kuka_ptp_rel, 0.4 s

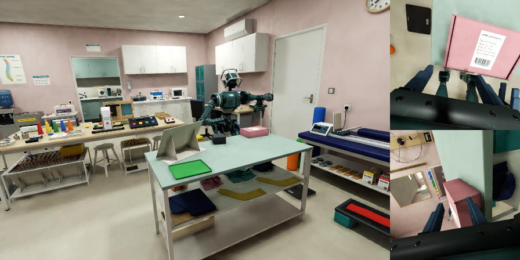R joints 4 45 -61 136 -45 -69 -13, 382 -140 82, 95 7 -29, -29 -1 -96, 48. L joints 92 27 -87 96 92 -93 64, 463 79 181, 1 -1 -100, -9 -100 1, 89. Torso joints 363. Base. Camera 2034 -1395 609, -88 39 -26, 42 91 -5

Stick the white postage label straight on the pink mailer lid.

R: PTP_REL {A1 -1.73, A2 20.62, A3 7.37, A4 1.29, A5 0.95, A6 15.64, A7 15.97}
R: GRIP(79.4)
L: PTP_REL {A1 3.03, A2 7.92, A3 1.00, A4 1.78, A5 2.99, A6 -2.70, A7 -5.88}
L: GRIP(103.5)
SET_torso({t1 2.2})
